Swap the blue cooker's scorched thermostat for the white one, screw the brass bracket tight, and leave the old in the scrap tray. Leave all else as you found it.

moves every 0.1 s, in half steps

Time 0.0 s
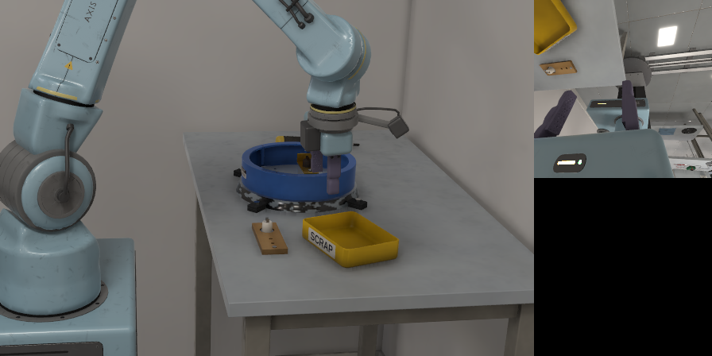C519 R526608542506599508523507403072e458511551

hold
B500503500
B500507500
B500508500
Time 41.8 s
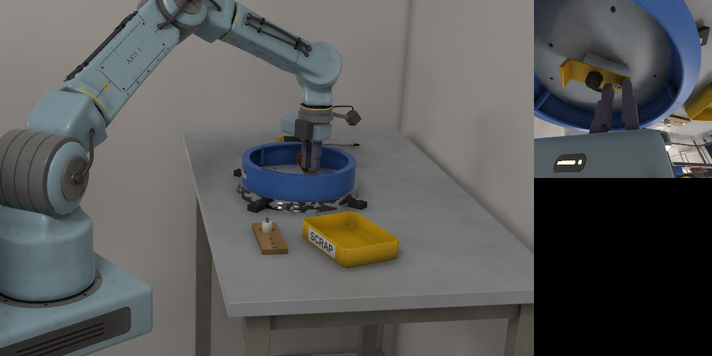C519 R526639664500600499570499429013e460559628

R500500500
hold
R498500500500500500487
R500500500
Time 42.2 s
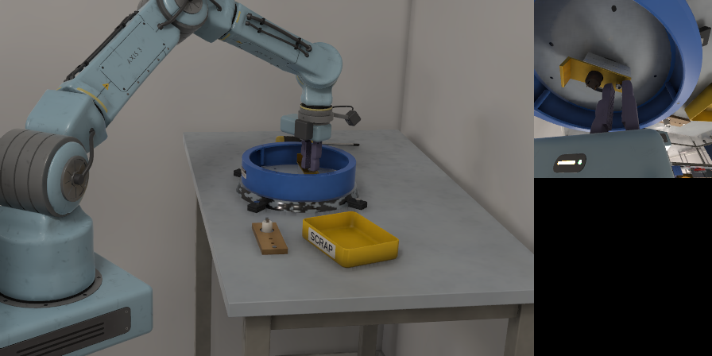C519 R526639664500600500570500429009e460559627

hold
hold
R502498498
hold
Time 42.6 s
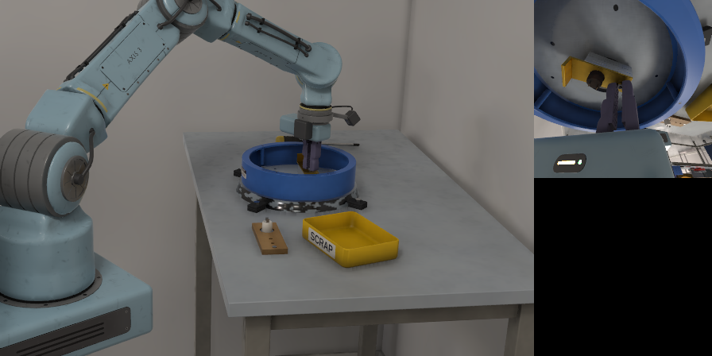C519 R526639665500600500570500429007e460559627

R502498498500496500500
R502498498500482500500
R502498500500460500500
R502498500500426500500
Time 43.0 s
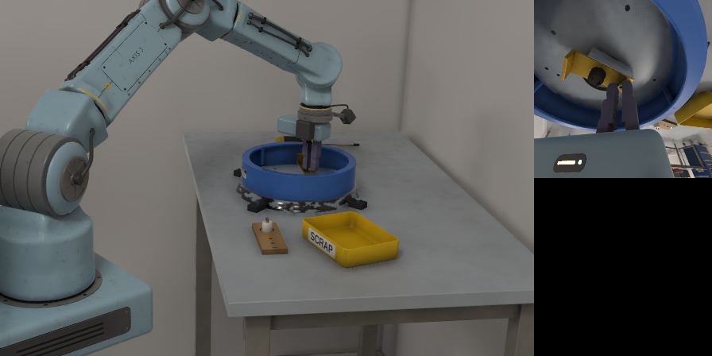C519 R526639665500600500580500440006e461559627

R502498502500400500500
R502500502500388502500
R501500504502386502500
R499500504502388502500
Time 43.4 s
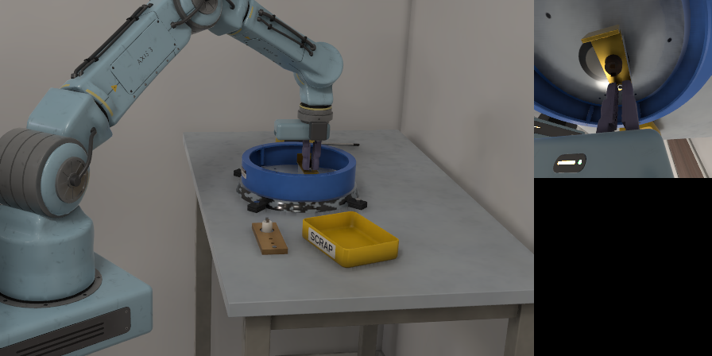C519 R526639666500600500597500526006e467556622

R499500504500388502500
R499500504500386502500
R497500504502386502500
R498500502502384502500
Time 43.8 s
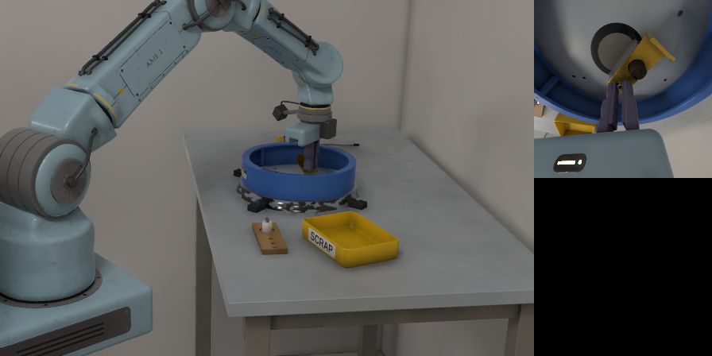C519 R526639666500600500543500590006e472554617

R498500502502386502500
R496500501500388500500
R496500501500386500500
R496500499502384502500
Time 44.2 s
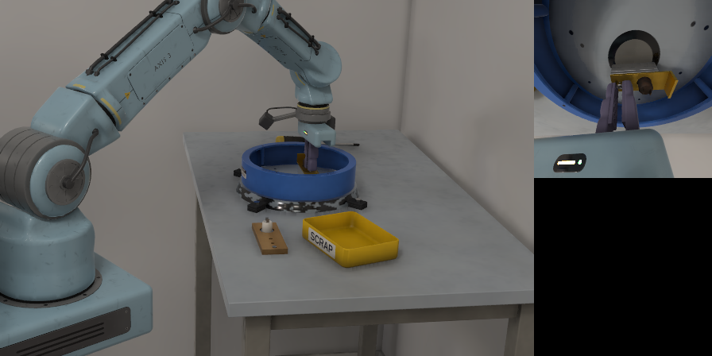C519 R525639666500600499459501591007e477552612

R496500499502388502500
R496500497502388500500
R496500497502388500500
R498498498502388502500
